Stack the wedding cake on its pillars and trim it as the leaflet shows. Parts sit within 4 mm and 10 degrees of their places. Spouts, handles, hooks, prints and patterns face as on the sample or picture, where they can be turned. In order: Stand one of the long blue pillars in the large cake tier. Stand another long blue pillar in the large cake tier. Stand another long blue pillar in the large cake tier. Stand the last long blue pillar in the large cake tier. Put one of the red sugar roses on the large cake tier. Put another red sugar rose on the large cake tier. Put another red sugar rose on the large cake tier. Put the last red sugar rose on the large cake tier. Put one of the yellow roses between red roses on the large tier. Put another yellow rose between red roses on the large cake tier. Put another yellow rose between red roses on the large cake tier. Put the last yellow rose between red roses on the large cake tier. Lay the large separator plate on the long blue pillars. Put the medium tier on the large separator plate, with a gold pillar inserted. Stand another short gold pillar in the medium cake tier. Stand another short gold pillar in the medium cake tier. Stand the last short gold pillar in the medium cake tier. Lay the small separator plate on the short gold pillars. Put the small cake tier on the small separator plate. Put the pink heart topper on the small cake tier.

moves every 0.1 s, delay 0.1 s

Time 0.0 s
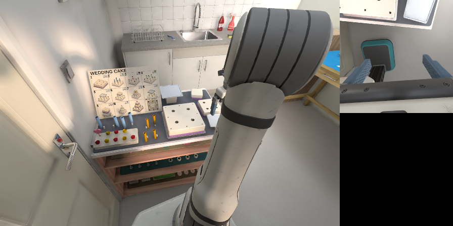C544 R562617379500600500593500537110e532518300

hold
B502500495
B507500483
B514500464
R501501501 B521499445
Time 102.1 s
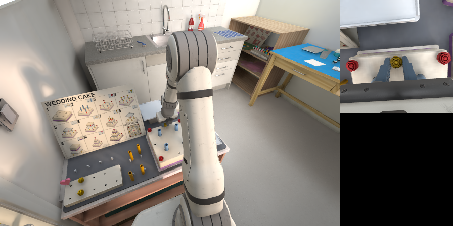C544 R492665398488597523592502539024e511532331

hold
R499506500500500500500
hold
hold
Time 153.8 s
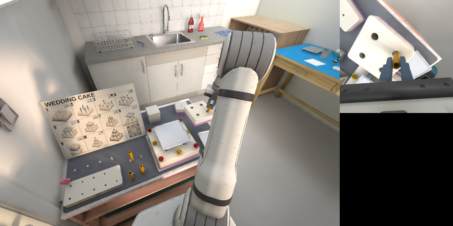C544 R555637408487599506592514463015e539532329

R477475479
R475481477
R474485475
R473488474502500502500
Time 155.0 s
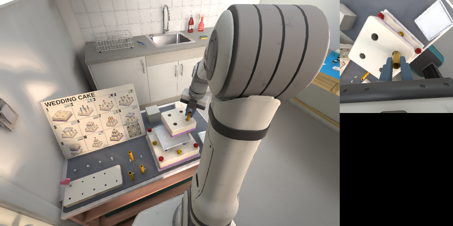C544 R519623374488599507592514464015e523516291

R481507482
R489511490
R496509497
R500504500
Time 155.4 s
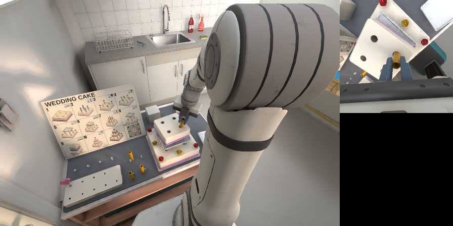C544 R514628369487599507592514464015e523516289

R501499500501500501500
R500496499
R499496499501500503500
hold
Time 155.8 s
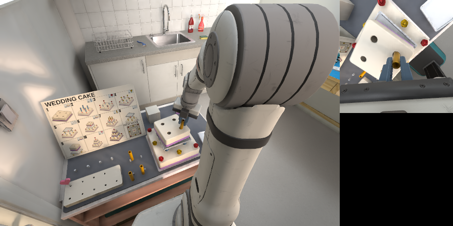C544 R514629369488599507592514464015e523516290

hold
R500496500
hold
R500499500502503502500
R500501499503506501500
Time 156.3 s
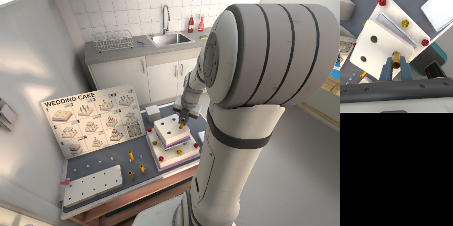C544 R514629369487599508592515463015e523516289

R499502499503507501500
R499502500502506501500
R499502500
R500502499501501502500
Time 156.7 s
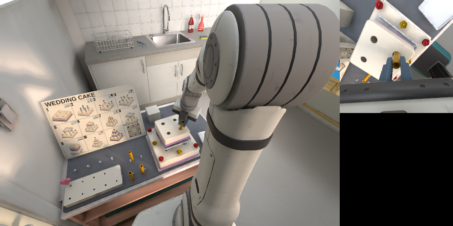C544 R514631370490599511589514456015e522516289

R500502499501501502500
R500502499
R499500500
hold
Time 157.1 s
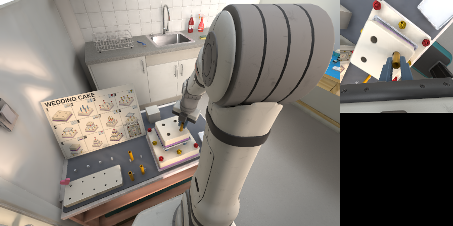C544 R514634369490599512588514455015e522516291

hold
R499497500499501501500
R498498501497502499500
R498499501496501498500
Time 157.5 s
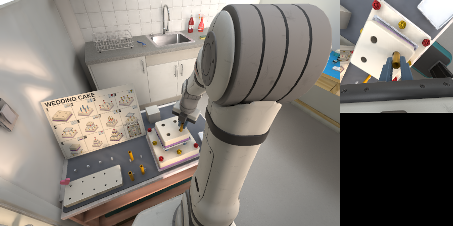C544 R514634369491599511588513454015e522516291

R498500500495500497500
R498502500494500496500
R498503500494500496500
R498508500
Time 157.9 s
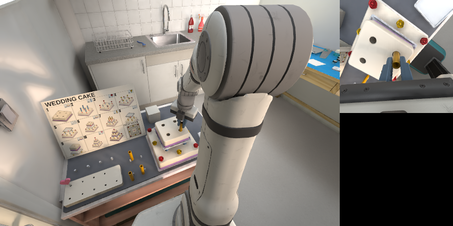C544 R513634370497600503588504452014e521517297

R499512499
R499514499
R499513499
R499509499
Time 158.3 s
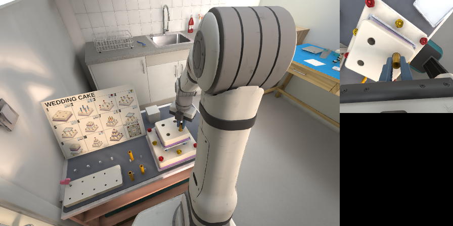C544 R513637371498600502588502452014e521518299

hold
hold
R500507499
R500510499
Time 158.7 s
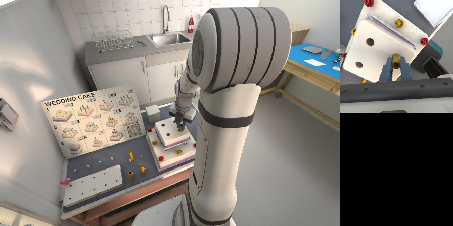C544 R513639371498600502588502452014e520518301

R500509499
hold
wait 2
R499505499
R499506499498500498519
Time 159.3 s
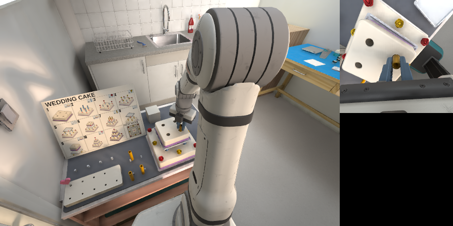C544 R513639371498600502588503452014e520518301

R500505499
R500505499
hold
hold
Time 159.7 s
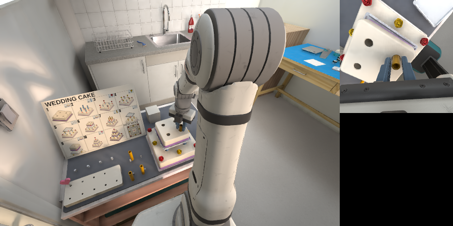C544 R513641370500600500588500452031e520518302

hold
hold
hold
R500492500
R500483500
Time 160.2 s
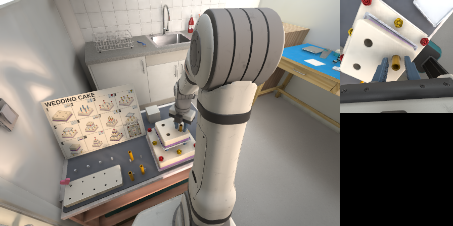C544 R513640370500600500588500452033e520518301

R500474499501498500500
R496470498500496500500
R482476495500491500500
R467487491500486500500
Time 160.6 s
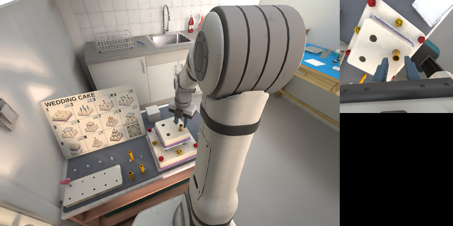C544 R512630370500600500589500455033e521517295

R457501488500486500500
R454511488500487500500
R454517488499488500500
R455519488499488501500
